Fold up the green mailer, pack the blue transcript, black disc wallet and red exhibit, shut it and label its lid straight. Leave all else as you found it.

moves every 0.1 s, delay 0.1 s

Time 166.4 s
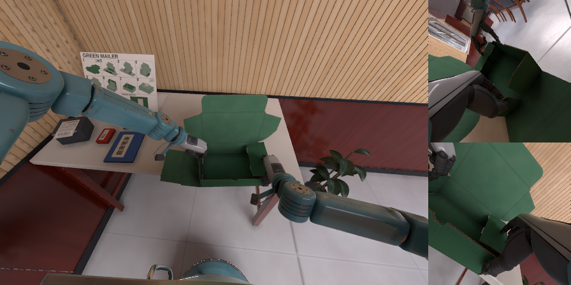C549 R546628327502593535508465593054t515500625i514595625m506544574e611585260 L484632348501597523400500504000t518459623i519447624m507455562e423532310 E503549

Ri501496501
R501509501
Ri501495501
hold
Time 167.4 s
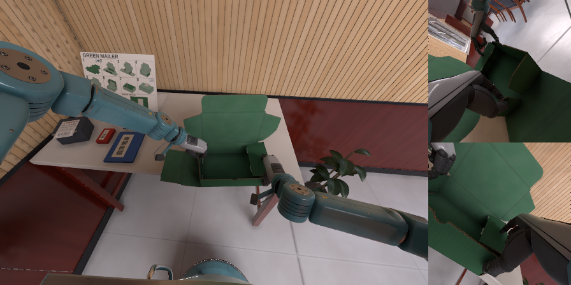C549 R546628328503593536508464593052t515503624i515595624m506544574e611585260 L484632348501597523400500504000t518459623i519447624m507455562e423532310 E503549

R502511503t501527499i502469500
Rt502525499i502471500m500500497
R502511502t502522499m500500497
Rt502516499i502477500m500500497
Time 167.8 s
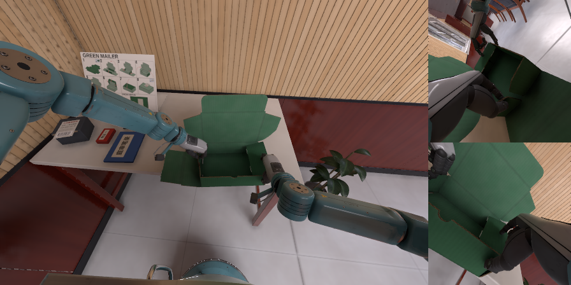C549 R546628329502593537507463593044t514509625i515592625m506544571e611585261 L484632348501597523400500504000t518459623i519447624m507455562e423532310 E503549

Rt501512499i501480500m500500497
Rt501510499i501483500m500500497
Rt501508500i501485501m500500497
Rt501505500i501487501m500500497 L500503502t506483493i502520490
Rt501504500i501489501m500500497 L506503502
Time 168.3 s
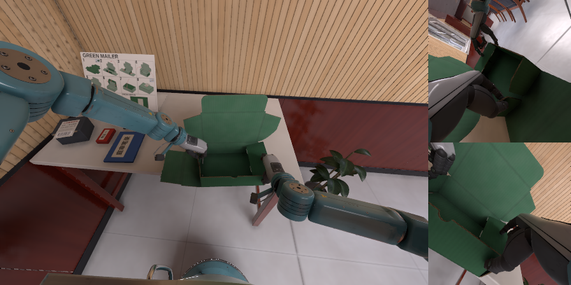C549 R546628329502593537507463593045t514509624i515592625m506544567e611585261 L484632348501597523400500504000t518459623i519447624m507455562e423532310 E503549

Rt501503500i501490501m500501498 L511502502t505486495i502516493
Rt501504500i501489501 L509502502t502495498i501505498
Rt501505500i501488501 Lt500500499i501499500
Lt500501499i501498500
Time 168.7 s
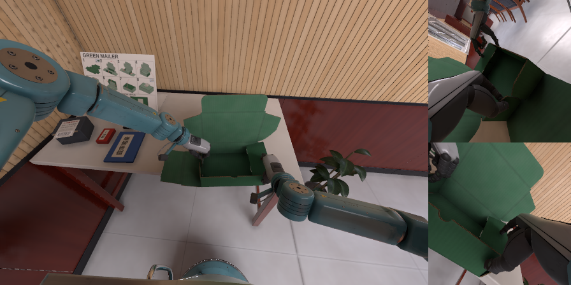C549 R546628329502593537507463593046t514508624i515593625m506545564e611585261 L487632348501597523400500504000t518461623i517447624m507455562e425532310 E503549

Lt500501500i501498500
Lt500502500i501498500
Lt499506501i500493501m500500502
Lt498508501i498492501m500501506
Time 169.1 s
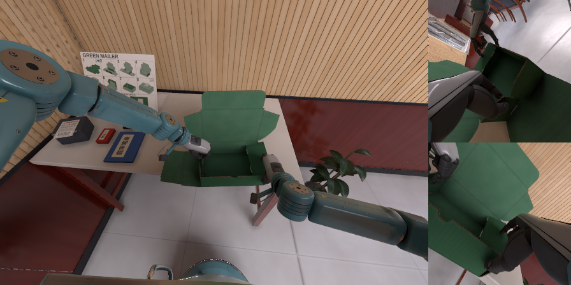C549 R546628329503593537507463593046t514508624i515593625m506545564e611585261 L487632348501597523400500504000t518462623i518445624m507455562e425533310 E503549

Lt498507501i498493501
Li498496501m500500506
Lt499503501i499497501m500500503
hold
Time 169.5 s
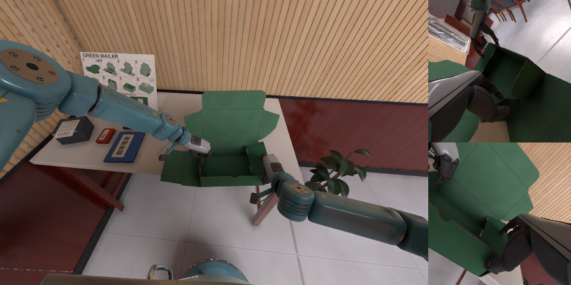C549 R546628329503593537507463593046t514508624i515593625m506545564e611585261 L487632348501597523400500504009t516470624i516436625m507456569e425533310 E503549

L500499502t499503500i499497500m500500502
L500491502t499508500i499492500
L500482501t500511500i500489500m500500502
L501477501t500509500m499500502
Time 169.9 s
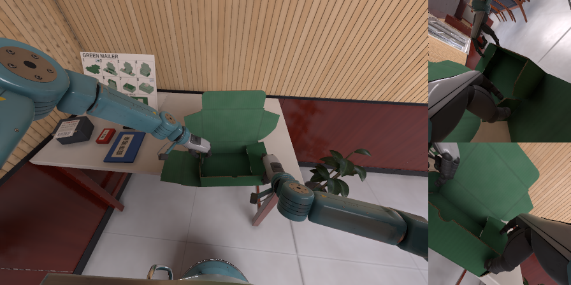C549 R546628329503593537507463593046t514508624i515593625m506545564e611585261 L487630348501597523400500504015t515474624i515432626m507456571e425531310 E503549

L498477500m499500502
L486475494498499496500m500500502
L471475487498497492500
L460481485500498491500
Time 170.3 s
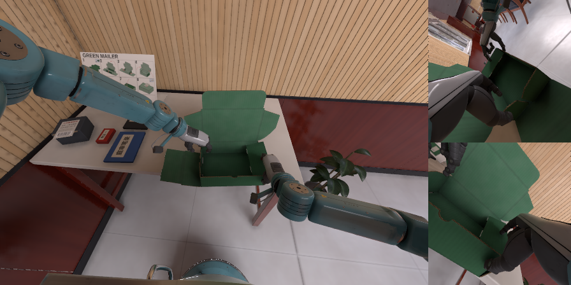C549 R546628329502593537507463593046t514508624i515593625m506545564e610585261 L483618346504597522400504502028t515483624i516423626m506456574e414521305 E503549

L456489487502500492500
L453496489504501493500
Re500500501 L451502489506502493500e444522463
L449507490506502493500e447530458
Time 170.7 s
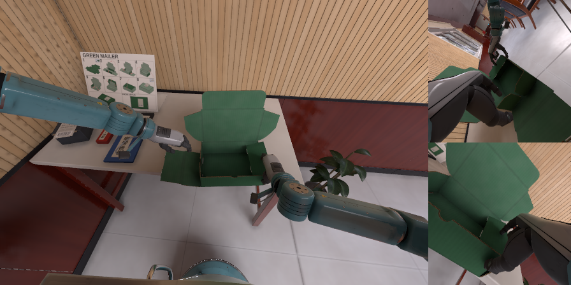C549 R546628329502593537507463593046t514508624i515593625m506545564e611585261 L466613340515596526401515502028t515483624i516423626m507456574e396523296 E503549

L450511490505502493500e455537457
L454517491504502494500e465540459
L459524492503502494500e478537469
L468531494501502494500e490530482
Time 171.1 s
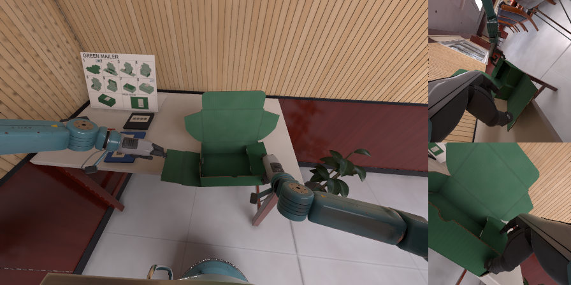C549 R546629329502593537507463593046t514508624i515593625m506545564e611585261 L446617336526591533403525507028t515483624i516423626m507456574e376539278 E503549

L478538495500502494500e500528496
L488546497500502495500e507530506
L496547499500501496500e512530511
L501531500500500498500
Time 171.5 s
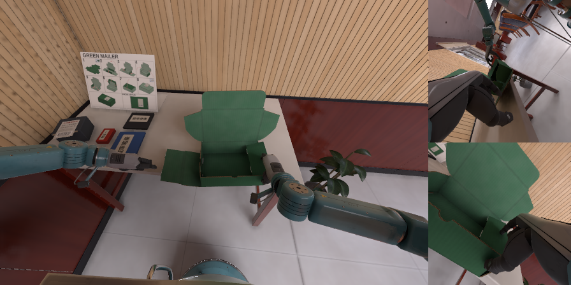C549 R546628329502593537507463593046t514508624i515593625m506545564e611585261 L435633333535588533406533511028t515483624i516423626m507456574e374551275 E503549

hold
L501501501500500500500
hold
hold
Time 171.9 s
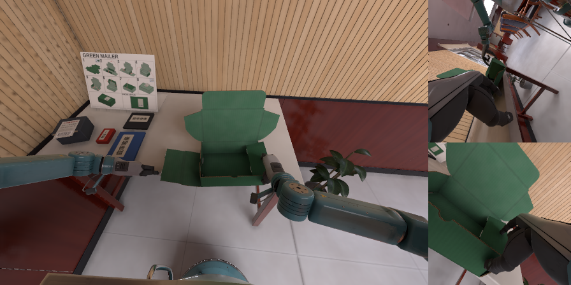C549 R546629329503593537507463593046t514508624i515593625m506545564e611585261 L435640333537587533407535511028t515483624i516423626m507456574e377557277 E503549

hold
hold
L500501502
L501502503
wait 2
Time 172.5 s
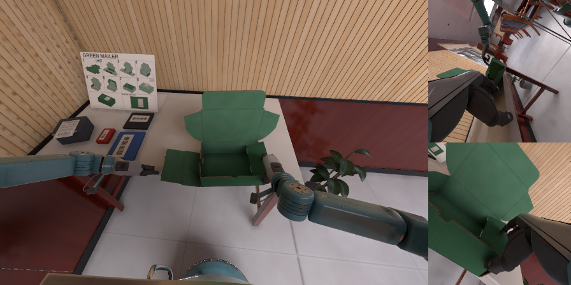C549 R546629329503593537507463593046t514508624i515593625m506545564e611585261 L436641333537587533407535511028t515483624i516423626m507456574e377557277 E503549

hold
L510500502500501499500
L520497504500501498500
L520489504
L516481504500500499500t500502500i500498500
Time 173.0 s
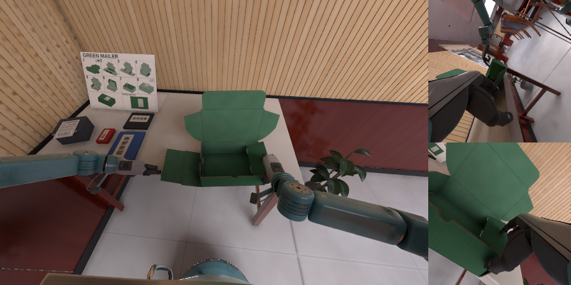C549 R546629329503593537507463593046t514508624i515593625m506545564e611585261 L441639334539586533408537512028t515483624i516423626m507456574e378557279 E503549

L514477504500501499500t500503500i499497500
L514478505500501498500i499496499
L516480506500501496500
L519483508500502495500t500502500i500497499
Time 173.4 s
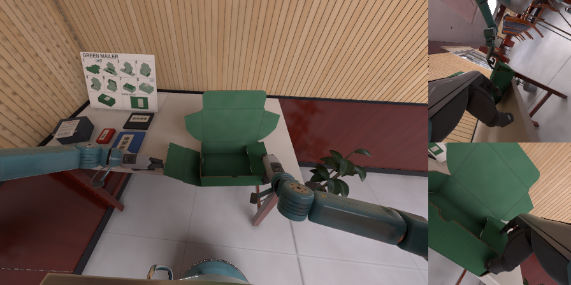C549 R546629329503593537508463593046t514508624i514593625m506545564e611585261 L446631335540585533409538513031t515485624i515421626m507456574e377553279 E503549

L521485509500503494500t500504500i500495500
L522487509499503493500i500495500
L522489508498502492500i500496500
L523491508498502492500t500502500i500496500
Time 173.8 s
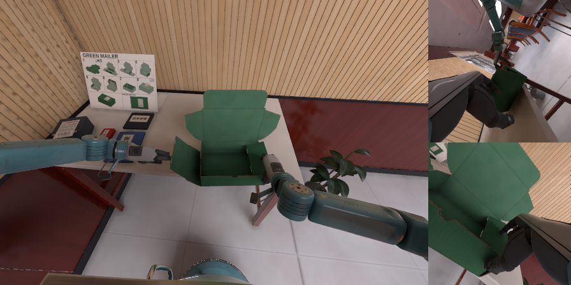C549 R546629329503593537508463593046t514508624i514593625m506545564e611585261 L456623338550581530414548516037t515489624i515416625m507456574e381554283 E503549

L525494509497502493500t500503500i500496500
L526496509496502493500i500496500
L526498509495502493500e518508516
L526500508494502493500e519508516
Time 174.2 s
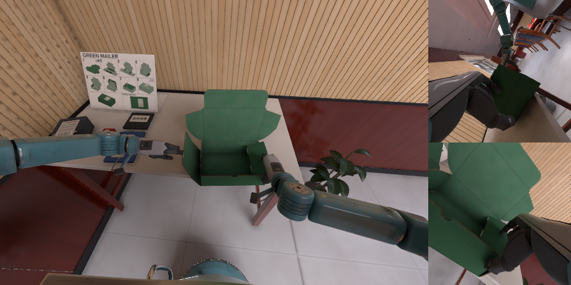C549 R546629329503593536508463593046t514508624i514593625m506545564e611585261 L466620340559577525419556516041t515491624i515413625m507456574e385557288 E503549

L526503506494502494500i500499501
L526506503495501495500
L522507502496500497500i500500501
L517508502497500499500i500501500
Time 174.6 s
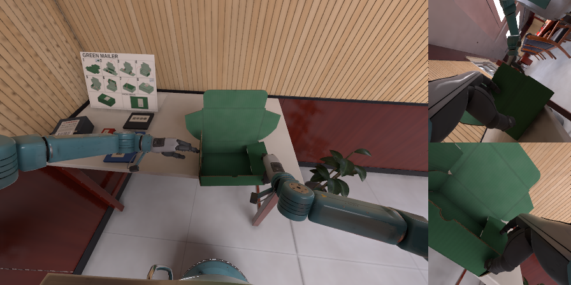C549 R546628329503593536508463593046t514508624i514593625m506545564e611585261 L477620342566573517425565513042t515492624i515412626m507456574e394561293 E503549

L515508502498499502500
L515509501498499504500t500499500i500497499
L515510501499499507500i500498499
L516511501500498510500t500493500i500505500m500500499
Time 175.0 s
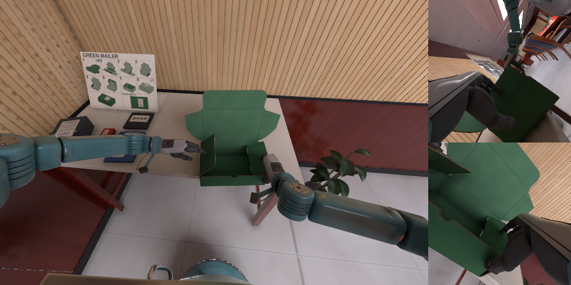C549 R546628329503593537508463593046t514508624i514593625m506545564e611585261 L484623342565574515424565510041t515492624i515416626m507456574e398563296 E503549

L514511500500498512500t501486499i501514499m500500497
L512511500500498511500t500501500i500501500m499500500
L507509501500499507500t500505500i500497500m500500501
Li500493500m500500502
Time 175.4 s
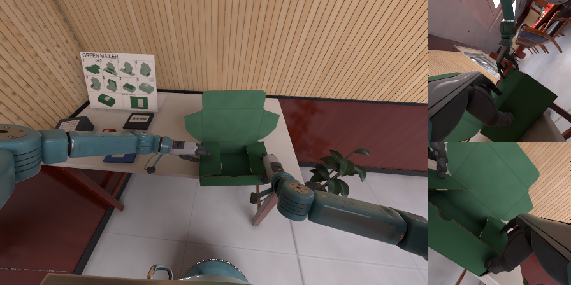C549 R546628329503593537508463593046t515508624i515593625m506545564e611585261 L489627342553583517415553508029t515483624i515421625m506456572e401560299 E503549

Li500496500
L500501502
hold
hold
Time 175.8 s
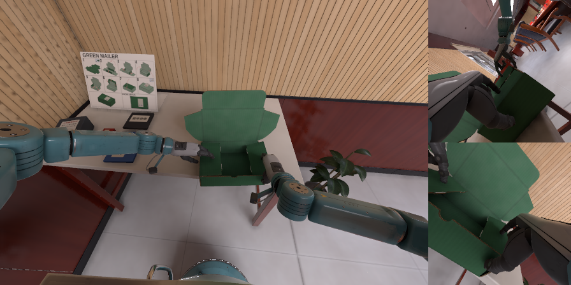C549 R546628329503593537508463593046t514508624i515593625m506545564e611585261 L489628342552584517414551508040t515490624i515414625m506456574e402560299 E503549

L503504501499500499500i500501501
L505506500499500498500
L505510500500501498500i500502500
L503513500i500502500
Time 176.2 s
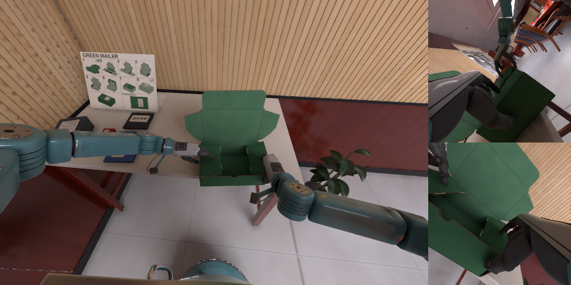C549 R546628329503593537508463593046t514508624i515593625m506545564e611585261 L490629342553583516415552508041t515491624i515414626m506456574e402561299 E503549

L501514501i501502500
L501513501t500498500i501499500
L500513500499499503500t500495500i501504500
L499512500499499505500t500493500i500507500m500501501
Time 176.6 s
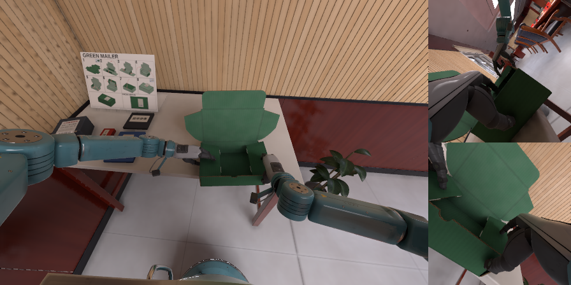C548 R546629329503593537508463593045t515509624i515593625m506545564e611585261 L491632342554582516416553509041t515490624i515414626m506455571e404564300 E503549

L499512500499499505500m500501501
L499512500499499505500t500494500i500507500
L498512500499499505500i500507500m500502501
L498512500499499505500t500494500
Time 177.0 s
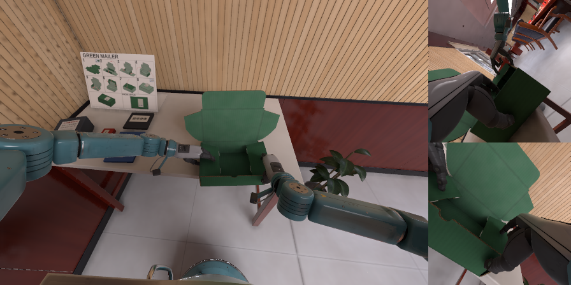C549 R546629329502593537507463593045t515509624i515593625m506545564e611585261 L491633342548586517412547508036t515487625i515417626m506454570e404561301 E503549

L498512500499499505500i500507499
L497512500499499505500t500494499
L497513500499498505500t500494499i500507499
L497513500499498505500t501493499i501507500
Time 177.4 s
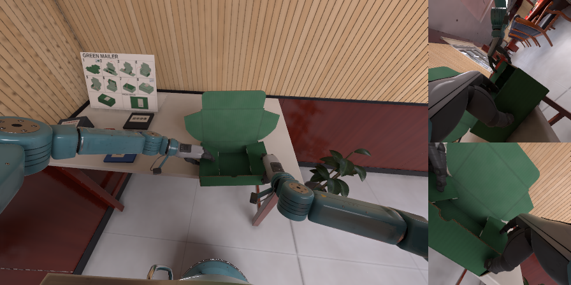C549 R546629329502593537507463593045t515509624i515593625m506545564e611585261 L491633342543589517410542507033t515485625i515420625m506454569e405558302 E503549

L496513500499499505500
L496513500499499504500i500507500
L495513500499499504500t500494499i500507499
L495513500499499505500i500507499
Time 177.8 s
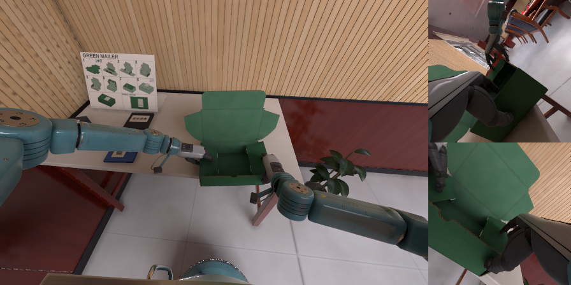C548 R546629329502593537507463593045t515509624i515593625m506545564e611585261 L490633342536592518407536506029t515482624i515422625m506454568e406554304 E503549

L495513500499498505500t500494499i501507499
L495513500499498504500t500495500
L495512500499499503500
L495511500i500507500
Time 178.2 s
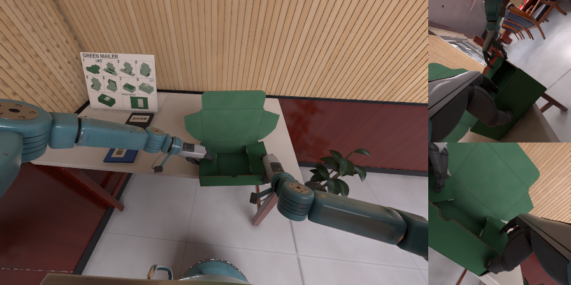C548 R546629329502593537507463593045t515509624i515593625m506545564e610585261 L490634342530593518405530504026t515480624i515423625m506454568e408551305 E503549

L495510499499499502500t500495500
L495509499
L495509500499499501500t500495499i500508499
L496508500499499501500i501508499
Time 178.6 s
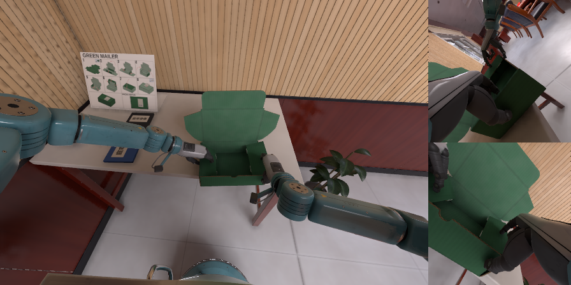C549 R545628329502593537507463593045t515509624i515593625m506545564e610585261 L489633342528594518404527504024t515478624i515424626m506454569e408549305 E503549

hold
hold
L496508500499500500500
hold
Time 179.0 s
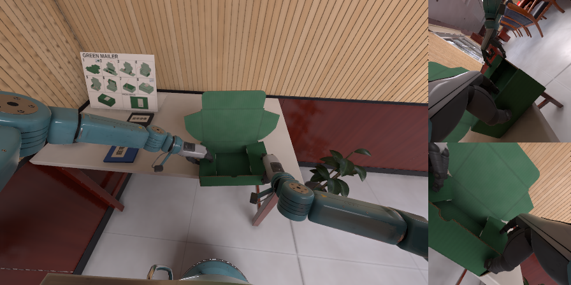C549 R546628329502593537507463593045t515509624i515593625m506545564e611585261 L489633342527595518404527504022t515477624i515425625m506455570e409549305 E503549

L497507500499501495500
L498506500500501491500
L499506500500501489500t500494499
L500505500500502489500
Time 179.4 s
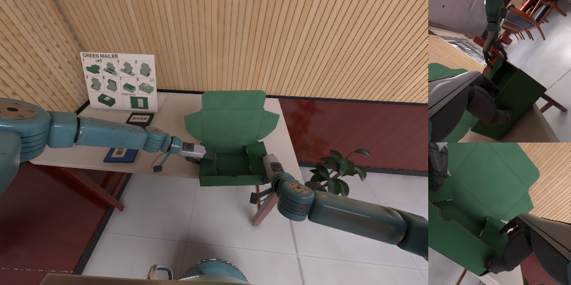C549 R546628329502593537507463593045t515509624i515593625m506545564e611585261 L490633342533593518406532505023t515478624i515427625m506455570e407552304 E503549

L500505500499501492500t501492499
L500506500
hold
hold
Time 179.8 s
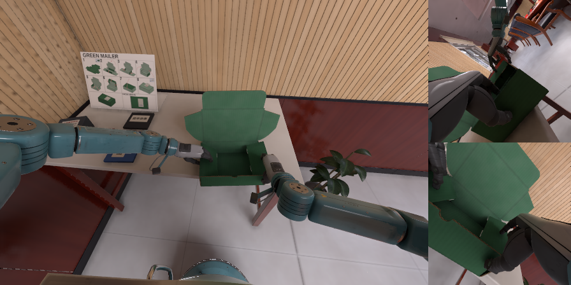C549 R546628329503593537508463593045t514509624i515593625m506545564e611585261 L490632342542589517409542506024t515480624i516427625m506455571e404558302 E503549

L501506500500500500500
L500507500500500501500
hold
hold
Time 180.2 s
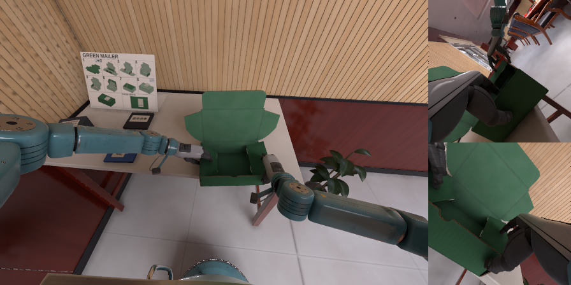C549 R546628329502593537507463593045t515509624i515593625m506545564e611585261 L490633342541589518409541506024t515480624i516427625m506455571e404557302 E503549

L500506500499500500500
hold
hold
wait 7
L500507500499500503500
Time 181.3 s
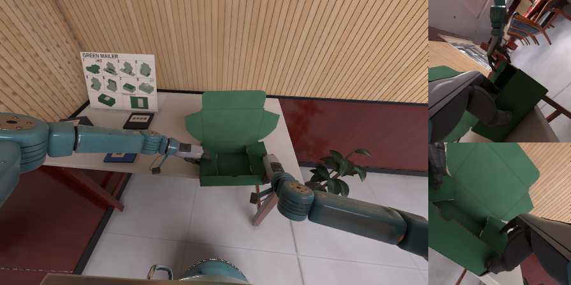C549 R546628329502593537507463593045t515509624i515593625m506545564e611585261 L490633342541590517409540506024t515480624i516427625m506455571e405557302 E503549

L499508500499499506500t502491499i500504499
L499508500499498507500
L498508500499498507500
L498509500499499508500
